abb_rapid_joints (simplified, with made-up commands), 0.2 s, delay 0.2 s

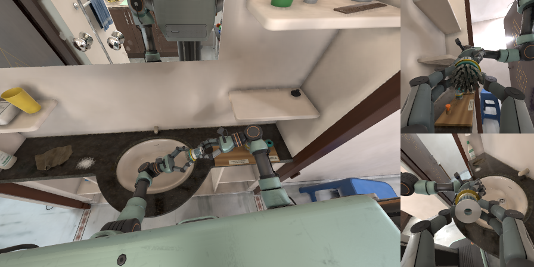R joints 2 8 101 76 -94 36, 421 -59 1036, -2 93 -38, 91 -14 -39, 36, tips 0 -27 145, 12 27 147, -12 26 146. L joints 7 -2 56 110 -97 -35, 420 1 1010, 4 -92 39, -98 -10 -15, 39, tips 0 28 145, 12 -28 146, -12 -27 146. Torso joints 853. Base. Camera 125 -10 1604, 57 -8 -82, -14 -99 0
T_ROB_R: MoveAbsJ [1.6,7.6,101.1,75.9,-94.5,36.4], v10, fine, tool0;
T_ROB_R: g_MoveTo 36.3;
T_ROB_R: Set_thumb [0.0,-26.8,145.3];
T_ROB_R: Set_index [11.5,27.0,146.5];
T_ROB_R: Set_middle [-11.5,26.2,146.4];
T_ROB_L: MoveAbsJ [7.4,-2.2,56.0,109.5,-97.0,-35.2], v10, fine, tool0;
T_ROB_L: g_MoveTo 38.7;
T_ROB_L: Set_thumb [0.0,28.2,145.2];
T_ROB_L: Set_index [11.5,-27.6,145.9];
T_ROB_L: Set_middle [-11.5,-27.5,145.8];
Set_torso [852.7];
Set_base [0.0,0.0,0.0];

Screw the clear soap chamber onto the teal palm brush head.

T_ROB_R: MoveAbsJ [1.8,7.3,101.0,75.7,-94.7,86.4], v10, fine, tool0;
T_ROB_R: g_MoveTo 21.5;
T_ROB_R: Set_thumb [0.0,-9.0,139.4];
T_ROB_R: Set_index [11.5,12.8,142.4];
T_ROB_R: Set_middle [-11.5,13.2,142.5];
T_ROB_L: MoveAbsJ [8.7,-2.4,53.7,109.6,-98.2,-85.9], v50, fine, tool0;
T_ROB_L: g_MoveTo 23.6;
T_ROB_L: Set_thumb [0.0,5.1,137.3];
T_ROB_L: Set_index [11.5,-8.5,140.2];
T_ROB_L: Set_middle [-11.5,-9.3,140.6];
Set_base [-0.1,0.2,0.0];
